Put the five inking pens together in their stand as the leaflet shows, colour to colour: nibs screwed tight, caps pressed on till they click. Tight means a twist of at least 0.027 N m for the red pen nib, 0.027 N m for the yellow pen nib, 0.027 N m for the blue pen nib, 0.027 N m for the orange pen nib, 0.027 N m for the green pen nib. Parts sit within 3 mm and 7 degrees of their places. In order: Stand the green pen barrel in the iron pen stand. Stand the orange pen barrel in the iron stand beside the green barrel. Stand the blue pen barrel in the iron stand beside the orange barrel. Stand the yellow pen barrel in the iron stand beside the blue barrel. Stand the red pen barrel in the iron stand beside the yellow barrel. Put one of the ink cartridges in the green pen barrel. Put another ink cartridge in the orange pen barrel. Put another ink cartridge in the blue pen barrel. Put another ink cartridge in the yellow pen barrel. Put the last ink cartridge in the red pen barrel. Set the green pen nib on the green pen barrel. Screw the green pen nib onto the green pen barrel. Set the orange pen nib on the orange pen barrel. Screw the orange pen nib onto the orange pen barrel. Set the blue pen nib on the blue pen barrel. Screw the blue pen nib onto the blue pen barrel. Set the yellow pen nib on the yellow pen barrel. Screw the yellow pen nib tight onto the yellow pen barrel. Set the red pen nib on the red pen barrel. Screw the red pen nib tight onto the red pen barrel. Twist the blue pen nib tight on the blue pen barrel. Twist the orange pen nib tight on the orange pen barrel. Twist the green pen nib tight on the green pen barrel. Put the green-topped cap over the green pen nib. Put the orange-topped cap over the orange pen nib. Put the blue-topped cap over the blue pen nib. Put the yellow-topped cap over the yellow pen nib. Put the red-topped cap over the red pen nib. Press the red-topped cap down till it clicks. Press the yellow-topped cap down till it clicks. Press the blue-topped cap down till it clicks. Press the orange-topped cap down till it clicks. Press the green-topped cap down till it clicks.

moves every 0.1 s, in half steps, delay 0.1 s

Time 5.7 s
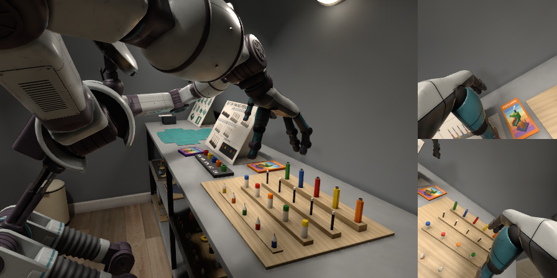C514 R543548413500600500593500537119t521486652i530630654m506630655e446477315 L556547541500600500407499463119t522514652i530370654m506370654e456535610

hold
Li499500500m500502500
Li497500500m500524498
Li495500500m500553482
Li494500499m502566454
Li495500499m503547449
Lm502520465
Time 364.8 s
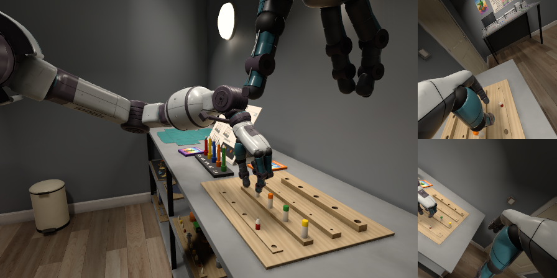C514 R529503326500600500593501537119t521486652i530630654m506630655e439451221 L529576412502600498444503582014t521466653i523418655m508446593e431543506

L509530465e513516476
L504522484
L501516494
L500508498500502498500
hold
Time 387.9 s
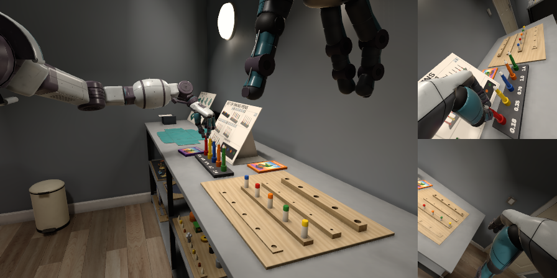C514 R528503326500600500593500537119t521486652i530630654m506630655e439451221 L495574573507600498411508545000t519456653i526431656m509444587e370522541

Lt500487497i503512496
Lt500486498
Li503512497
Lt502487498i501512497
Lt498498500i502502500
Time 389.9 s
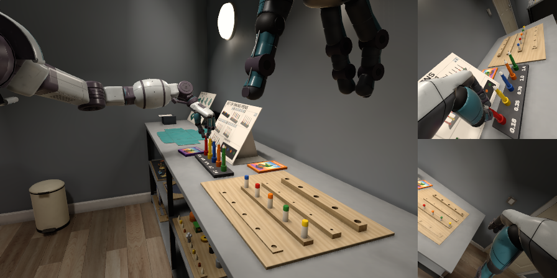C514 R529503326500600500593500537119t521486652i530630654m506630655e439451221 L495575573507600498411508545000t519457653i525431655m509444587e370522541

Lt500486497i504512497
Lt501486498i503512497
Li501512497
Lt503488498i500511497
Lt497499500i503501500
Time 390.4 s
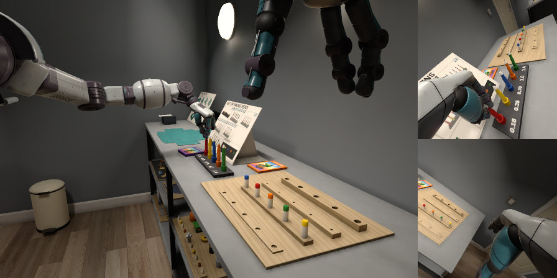C514 R528503326500600500593500537119t521486652i530630654m506630655e439451221 L495575573507600498411508545000t513452653i532435656m509444587e370522541

Lt495501500i505498500
Lt496502500i504497500
Lt501505500i500494500
Lt507507500i493492500
L500500500t512508500i489493500
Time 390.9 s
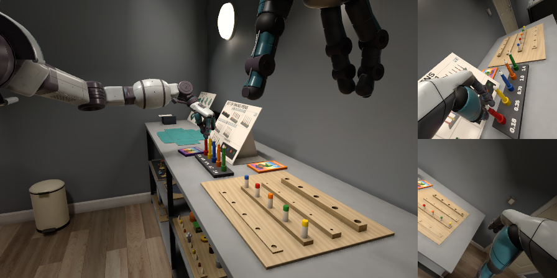C514 R529503327500600500593500537119t521486652i530630654m506630655e439451221 L495575573507600498411508545000t510455653i535432655m509444587e370522541

Lt511504500i490496500
Lt507499499i495502499
Lt503492498i499509498
Lt502488497i502513497
Lt499488498i502512498
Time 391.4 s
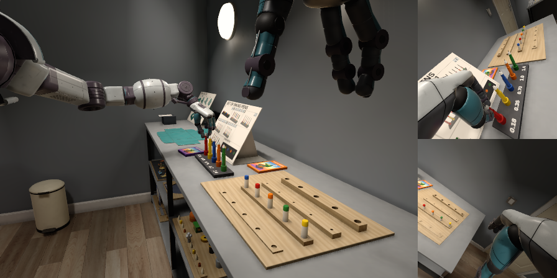C514 R529503327500600500593500537119t521486652i530630654m506630655e439451221 L495575573507600498411508545000t522457653i524429655m509444587e370522541

Li502511497
Lt499489497
Lt500488497i503511496
Lt500487497i504511497
Lt500487497i504512496
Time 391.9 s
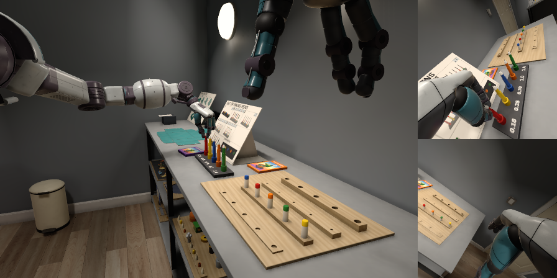C514 R528503326500600500593500537119t521486652i530630654m506630655e439451221 L495575573507600498411508545000t518456653i526431655m509444587e370522541

Lt500486498i503512497
Li502513497
Lt502487498
Lt498498500i502502500
Lt496501500i504499500
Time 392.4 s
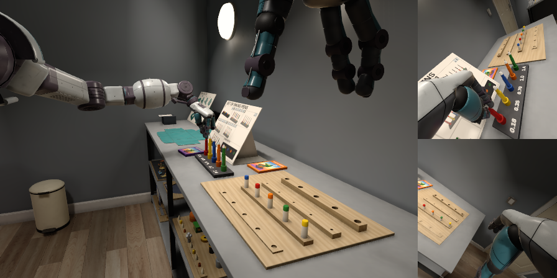C514 R528503326500600500593500537119t521486652i530630654m506630655e439451221 L495574573507600498411508545000t512451653i533436655m509444587e370522541

Lt496502500i504497500
Lt499503499i502494500
Lt505506500i497490501
L500500500t510508500i491490500
Lt512507500i489493500
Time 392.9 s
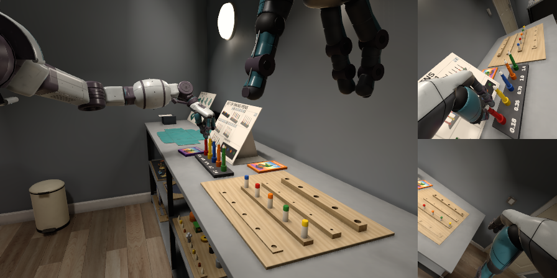C514 R529503327500600500593500537119t521486652i530630654m506630655e439451221 L495575573507600498411508545000t512456653i533431656m509444587e370522541

Lt509501499i493499499
Lt505494499i498506499
Lt502488498i501511498
Lt501488498i501512498
Lt498489498i501512497
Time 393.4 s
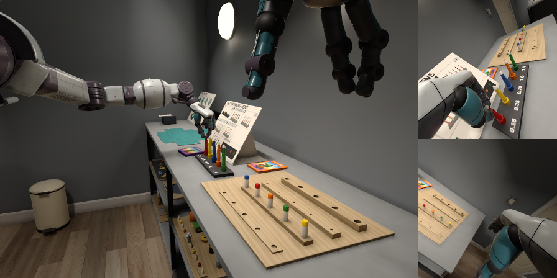C514 R529503326500600500593500537119t521486652i530630654m506630655e439451221 L495575573507600498411508545000t522457653i525429656m509444587e370522541

Lt498489497i502512496
Li503512496
Lt499488497i504512496
Lt499487497i504512496
Lt500486497
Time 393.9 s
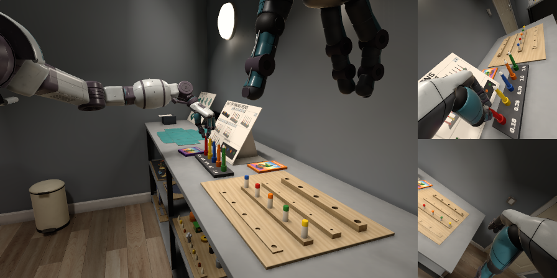C514 R529503326500600500593500537119t521486652i530630654m506630655e439451221 L495575573507600498411508545000t517456653i527431656m509444587e370522541

Lt501486498i502512497
Li502512497
hold
Lt497500500i503500500
Lt495502500i504497500
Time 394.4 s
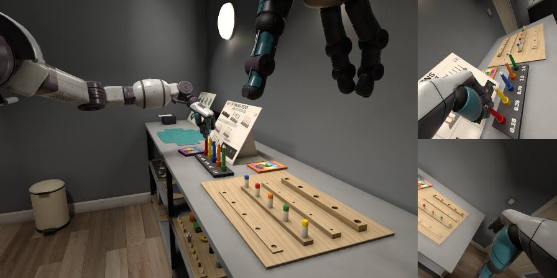C514 R528503326500600500593500537119t521486652i530630654m506630655e439451221 L495575573507600498411508545000t512450653i533436655m509444587e370522541

Lt496503500i503496500
Lt502506500i499493500
Lt508508500i492492500
L500500500t512507500i489493500
Lt510503500i491497500
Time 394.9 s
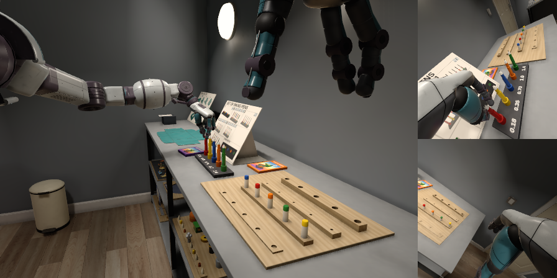C514 R529503326500600500593500537119t521486652i530630654m506630655e439451221 L495575573507600498411508545001t514458653i531428655m509444587e370522541

Lt506497499i496504499
Lt503491498i500510498
Lt502487498i501513498
Lt499489498
Lt499489497i502511497
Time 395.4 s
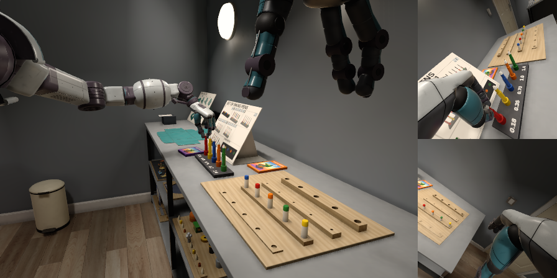C514 R529503326500600500593500537119t521486652i530630654m506630655e439451221 L495575573507600498411508545000t522457653i524430656m509444587e370522541

Lt499489497i503512496
Lt499488497
Lt500487497i504512496
Lt500486497
Li503512497
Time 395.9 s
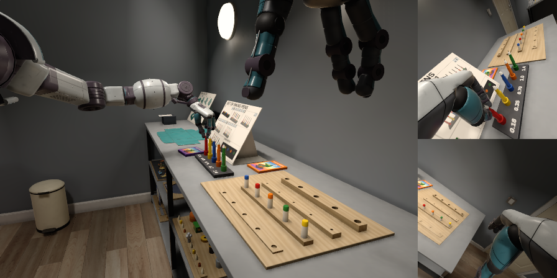C514 R529503326500600500593500537119t521486652i530630654m506630655e439451221 L495575573507600498411508545000t517456653i528432656m509444587e370522541

Lt502486498i502512497
Lt503487498i501512497
Lt497498500i503501500
Lt495501500i504499500
Li504497500
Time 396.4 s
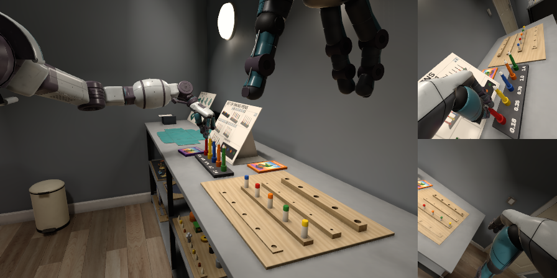C514 R528503326500600500593500537119t521486652i530630654m506630655e439451221 L495575573507600498411508545000t511452653i534436655m509444587e370522541

Lt500504500i501494500
Lt506507499i496489500
L500500500t511508500i491490500
Lt512506500i490493500
Lt508500500i494500500
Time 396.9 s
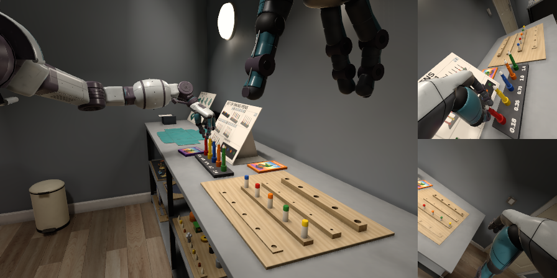C514 R529503326500600500593500537119t521486652i530630654m506630655e439451221 L495575573507600498411508545003t517459653i529427655m509444587e370522541

Lt504493498i498507498
Lt502487497i501512497
Lt499488497i502512497
hold
Lt498489497i502512497
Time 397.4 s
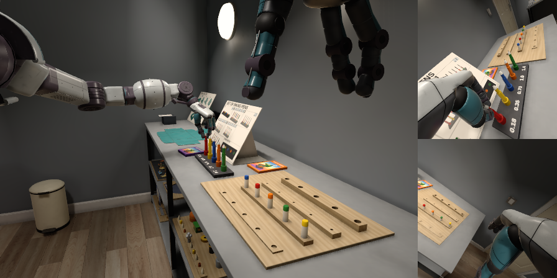C514 R529503326500600500593500537119t521486652i530630654m506630655e439451221 L495575573507600498411508545000t522456653i525430655m509444587e370522541

hold
Lt499488498i503512497
Lt499487498i504512497
Lt500486498
Lt501486497i502512496
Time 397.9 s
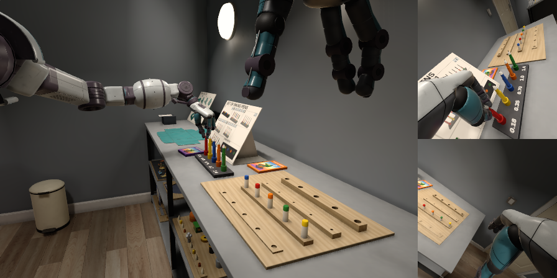C514 R528503326500600500593500537119t521486652i530630654m506630655e439451221 L495575573507600498411508545000t515455653i529433656m509444587e370522541

Lt503487498
Lt498497500i503502500
Lt496500500i504499500
Lt495501500i505498500
Lt497503500i502496500
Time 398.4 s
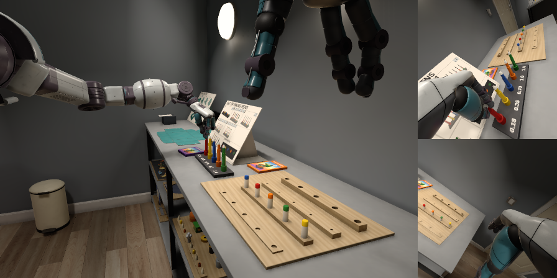C514 R528503326500600500593500537119t521486652i530630654m506630655e439451221 L495575573507600498411508545000t510452653i535435655m509444587e370522541

Lt503506500i497494500
Lt509508500i491493500
Lt513507500i489494500
Lt510502499i492498500
Lt506495499i497505499
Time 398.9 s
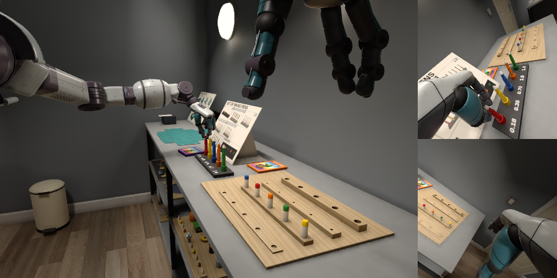C514 R529503326500600500593500537119t521486652i530630654m506630655e439451221 L495575573507600498411508545005t519460654i526426655m509444587e370522541

Lt502489498i500511498
Lt501487497i501513497
Lt499489497i502512497
Lt498489497
Li503511496
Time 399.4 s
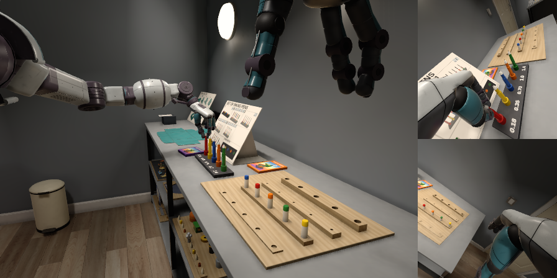C514 R529503326500600500593500537119t521486652i530630654m506630655e439451221 L495575573507600498411508545000t521457653i525430656m509444587e370522541

Lt498488497i503512496
Lt498487497i503512496
Lt498486498i503512497
Lt499486498i503512497
Li502512497
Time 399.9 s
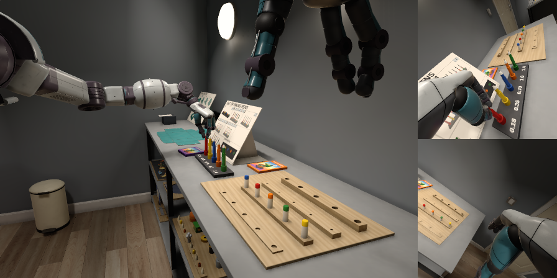C514 R528503326500600500593500537119t521486652i530630654m506630655e439451221 L495575573507600498411508545000t517454654i529432656m509444587e369522541

Lt500487497i501512497
Lt494500500i504497501
Lt491503499i506493501
Lt492504500i505491502
Lt499505499i501489501
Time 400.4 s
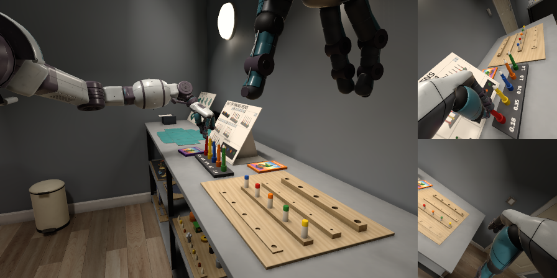C514 R528503327500600500593500537119t521486652i530630654m506630655e439451221 L495575573507600498411508545000t510452653i534440654m509444587e370522541

Lt507507500i495487501
Lt512507500i490490500
Lt511505500i491494500
Lt507499499i495502499
Lt503492498i499508498
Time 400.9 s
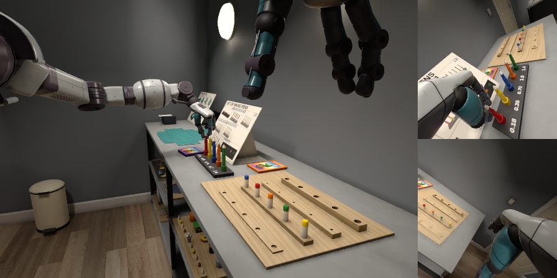C514 R528503326500600500593500537119t521486652i530630654m506630655e439451221 L495575573507600498411508545004t521460653i525426655m509444587e370522541

Lt502487498i501512498
Lt499488498i502512498
hold
Lt498489497i502512496
Li503512496
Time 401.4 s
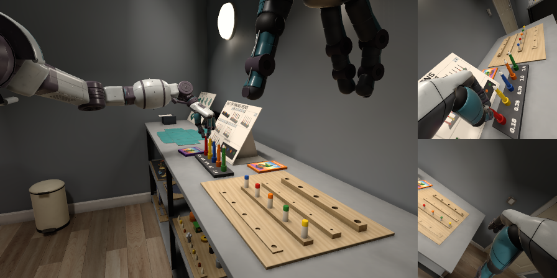C514 R528503326500600500593500537119t521486652i530630654m506630655e439451221 L495575573508600498411508545000t521456653i525430656m509444587e370522541

Lt498487497
Li504512496
Lt498486497
Li503513496
Lt499488498i501512497
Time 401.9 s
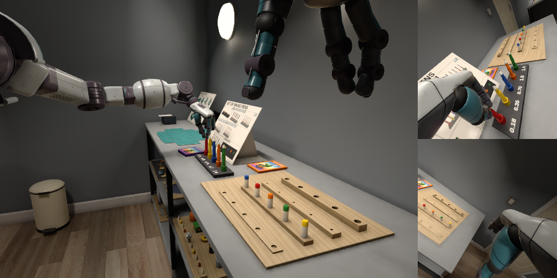C514 R528503326500600500593500537119t521486652i530630654m506630655e439451221 L495575573507600498411508545000t517453653i530434655m509444587e369522541

Lt494499500i503499501
Lt492503500i505493502
Lt492504500i506492502
Lt497504500i502493501
L500498500t504506500i496493500
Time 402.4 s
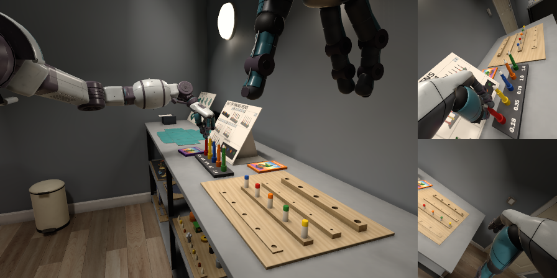C514 R529503326500600500593500537119t521486652i530630654m506630655e439451221 L495575573507600498411508545000t509453653i536434655m509444587e370522541

Lt510507500i491493500
Lt511506500i489494500
Lt508501500i493499500
Lt505494499i498506499
Lt503488498i501512498
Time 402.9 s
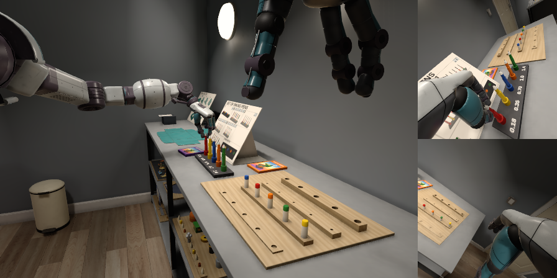C514 R528503326500600500593500537119t521486652i530630654m506630655e439451221 L495575573507600498411508545004t521460653i524426655m509444587e369522541

Lt502488497i502513497
Lt499489497
hold
Lt499489497
Lt499489497
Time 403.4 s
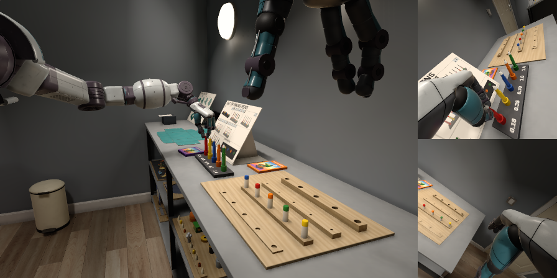C514 R529503326500600500593500537119t521486652i530630654m506630655e439451221 L495575573507600498411508545000t521456653i525430656m509444587e369522541

Li502511496
hold
Lt499488497
Li502512497
hold
Lt497501500i503499500
Lt496504499i503497499
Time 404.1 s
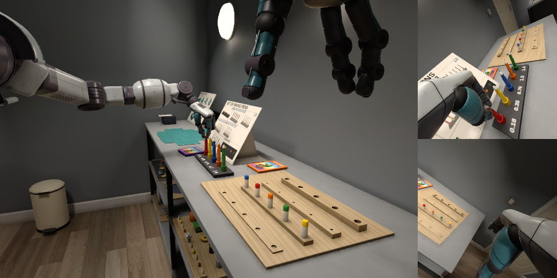C514 R528503326500600500593500537119t521486652i530630654m506630655e439451221 L495575573507600498411508545000t519456654i527430656m509444587e369522541

hold
Lt500504500i499496500
Lt503503500i496497500
Lt506502500i495498500
Lt505500500i497501500
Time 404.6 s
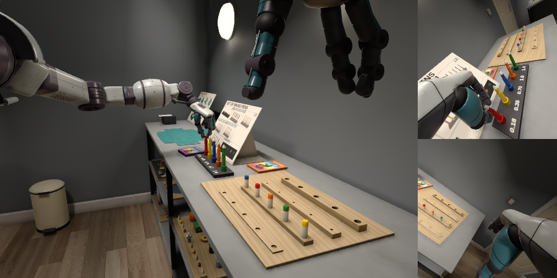C514 R529503326500600500593500537119t521486652i530630654m506630655e439451221 L495575573507600498411508545006t520461653i525425655m509444587e369522541

Lt503495499i499505499
Lt502489498i501510498
Lt501487498i501513498
Lt499489498i502512498
hold
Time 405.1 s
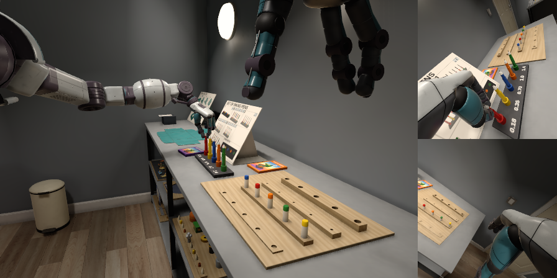C514 R529503326500600500593500537119t521486652i530630654m506630655e439451221 L495574573508600498411508545000t522457653i524430656m509444587e369522541

Li502511496
Lt499489497
hold
hold
Li502511496
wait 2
Lt501491498i502509498
Lt500497499i502503499
Lt498504500i502497500
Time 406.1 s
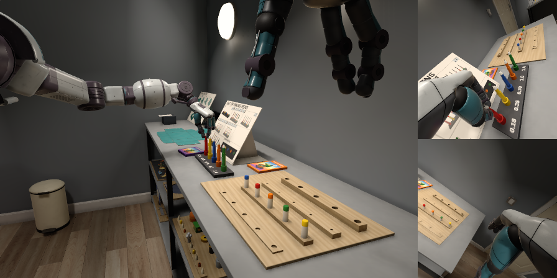C514 R528503326500600500593500537119t521486652i530630654m506630655e439451221 L495575573507600498411508545000t521456653i526429656m509444587e369522541

Li501496500
Lt498504500i500497500
Lt501502500i499498500
Li498499500
Lt501500500i499500500
Li499499500m500501502
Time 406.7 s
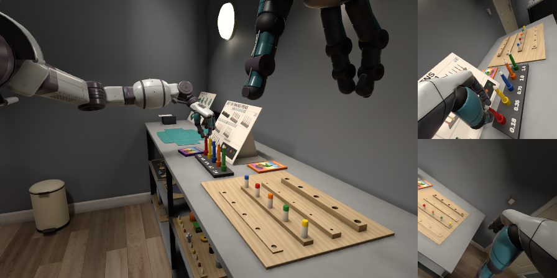C514 R529503326500600500593500537119t521486652i530630654m506630655e439451221 L495575573507600498411508545005t520461653i525425656m509444587e369522541

Lt501499500i498499499m500501506
hold
Lt501500500i499498500
Lt501507502i500490502m500501507
Lt501520503i499474503m499497526
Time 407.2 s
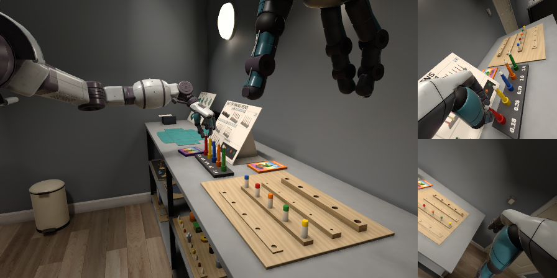C514 R529503326500600500593500537119t521486652i530630654m506630655e439451221 L495575573507600498411508545008t521462654i524421656m509446594e369522541

Lt500538502i506461501m498469552
Lt500541498i508467499m499438553
Lt501529496i507478497m501431531
Lt500518496i505486497m503455508
Li503491498m502480500
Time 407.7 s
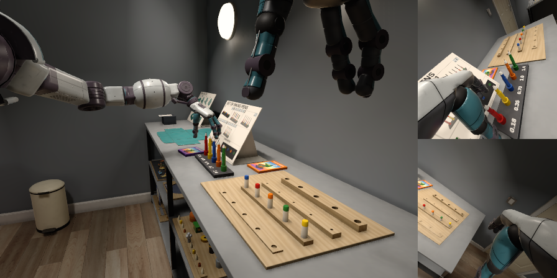C514 R529503326500600500593500537119t521486652i530630654m506630655e439451221 L495575573507600498411508545113t522509653i532376655m508376655e369522541

Li502494498m501494499
hold
L500500500500498500500t500494501i500502500m500502499
L500500500500494500500t500491501i500504500m500505500
L500500500500488500500t500489501i501506499m500508500
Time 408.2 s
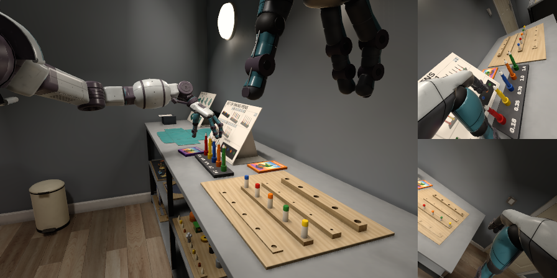C514 R529503326500600500593500537119t521486652i530630654m506630655e439451221 L495575573507600498410508544112t521508653i533379656m509372654e369522541

L500500500500482500500t500489500i501505498m500510500
L500500498500476500500t500489500m500511500
L500502498500474500500t500489500i500504499m500511500
L498500498500470500500t500490500i500507500m500511500
L500500498498468500500t500489500i500510500m500511500
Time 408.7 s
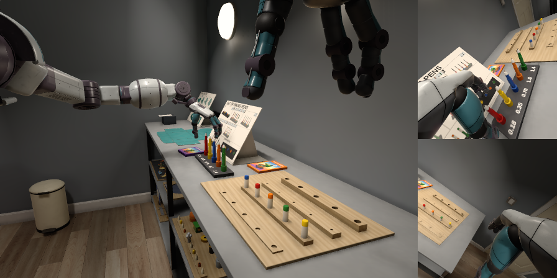C514 R529503326500600500593500537119t521486652i530630654m506630655e439451221 L495575573507600499403507525082t521491653i534387654m509389654e363520542

L498500500498466500500t500489500i500511500m500511500
L498502500500464500500t500490500i500511500m500510500
L500500498500462500500t500491500i500511500m500510500
L500500498500462498500t500492500i500511500m500511500
L500500498500462500500t500492500i500510500m500511500
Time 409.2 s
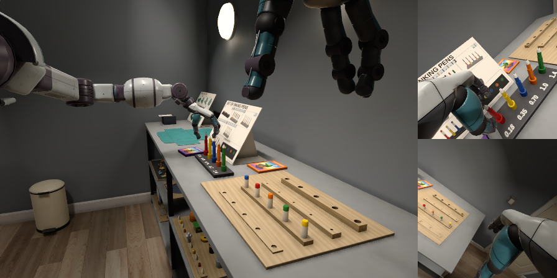C514 R528503326500600500593500537119t521486652i530630654m506630655e439451221 L495575573507600500400507493049t521476653i534405655m509406654e356517542

L498502500500462500500t500492500i500510500m500511500e486486502
L500500500500462500500t500491500i500511500m500506500
L500500498500464500500t500497500i500505500m500505500
L501502496500466500500t500497500i500505500m500504500
L500500498500466500500i500501500m500501500
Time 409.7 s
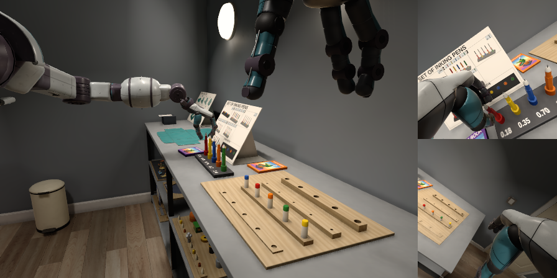C514 R528503326500600500593500537119t521486652i530630654m506630655e439451221 L495575573506600502408506462028t521467653i534418655m509418654e354516543

L500500500500468500500t501495498i500503499m500502499
L500500500500472502500t500498500i500501500m500501500
L500500498500476502500t500498500i500502500m500502500
L500500498500480500500t500495499i500503499m500503499
L500500500502484500500t500501500i500499500m501500500
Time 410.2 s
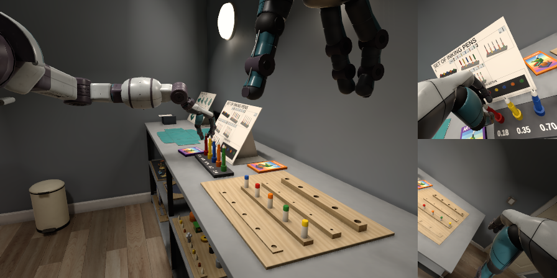C514 R529503326500600500593500537119t521486652i530630654m506630655e439451221 L495575572505600503419505441021t522462653i534421654m509421654e356517542

Lm500499501
Li500498501
hold
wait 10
L498502502t500499500i500502500m500503500
L498502502498500500500t500496500i500505500m500506500
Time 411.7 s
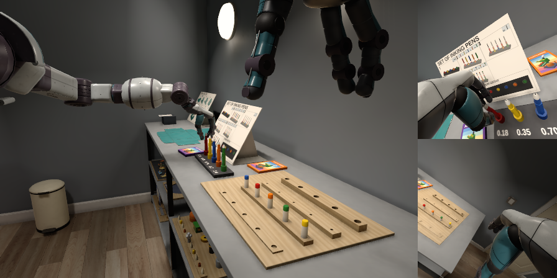C514 R529503326500600500593500537119t521486652i530630654m506630655e439451221 L495575573504600504421506439023t521464653i534420655m509420655e356517542

Li500505500
Lt500496501i500505500m500506500
Lt500497501i500505500m500506500
Lt500496500i500506500m500506500
Lt500494500i500506500m500506500
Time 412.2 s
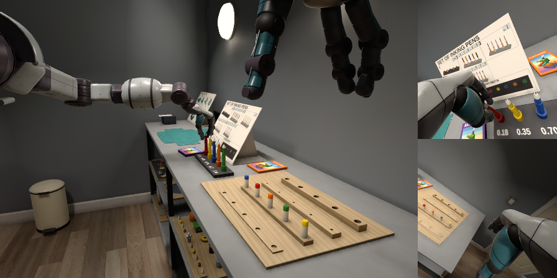C514 R529503326500600500593500537119t521486652i530630654m506630655e439451221 L495575573505600503421505439009t522459654i534428655m509430655e356517542

Lt500494500i500506500m500506500
Lt500494500i500505500
Lt500495498i499503499m500502498
L500502500500508502500t501489495i498505497m500504496
L500502502500522502500t501483493i498508496m499507495
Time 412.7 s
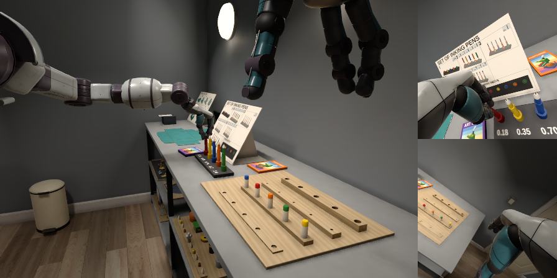C514 R529503326500600500593500537119t521486652i530630654m506630655e439451221 L495576573504600503420505440000t522454653i534433655m509434654e356517542

L500500502500534500500e490486503
L497498504500540500500t501484495m499507497
L498498502500542500500
L500498502500540500500
L502500502498540500500
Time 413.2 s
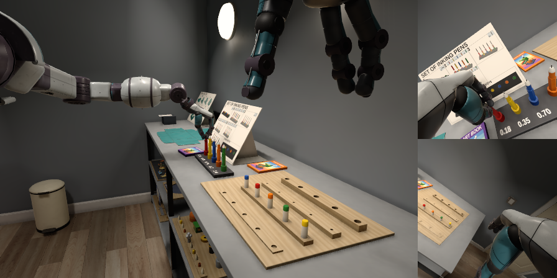C514 R528503326500600500593500537119t521486652i530630654m506630655e439451221 L494576573504600502405505469000t522450652i534433654m508437653e355515543

L502500502498540500500
L500500502498540500500
L500500502500540500500
L500500502500540500500
L502500502500540500500
